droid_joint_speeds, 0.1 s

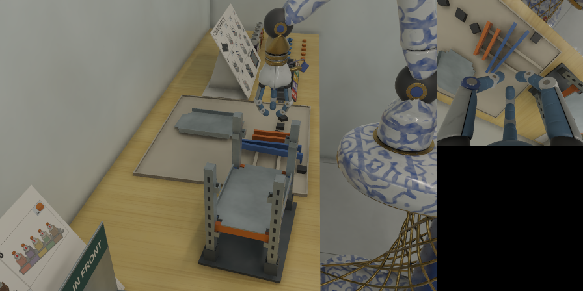R joints 16 11 22 120 -11 51 -81, 426 8 191, 0 -7 -100, -7 100 -7, 24, tips 0 -20 147, 17 10 146, -17 10 147. Torso joints 589. Base. Camera 367 1050 749, 17 -82 -55, -98 -20 0

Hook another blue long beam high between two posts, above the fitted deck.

[-0.19, 0.51, -0.25, 0.21, -0.40, -0.64, 0.72, 0.84, 0.000, 0.000, 0.000, 0.000, 0.000, 0.000, 0.000, 0.000, 0.000, 0.000, 0.000, 0.000, 0.00]
